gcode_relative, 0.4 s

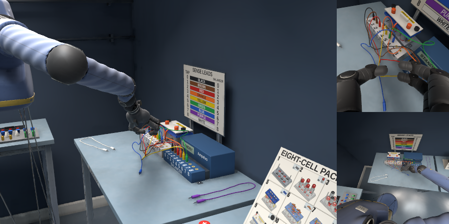R 662 -306 160, 50 38 -78, 74 -65 15, 23, tips 0 -23 158, 15 22 160, -15 22 160. Base. Camera 89 -1854 690, 39 89 -25, 91 -41 -2

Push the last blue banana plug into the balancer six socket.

G91 G1 X-40.2 Y-47.4 Z-1.3 A-16.6 B18.0 C3.5 S22.5
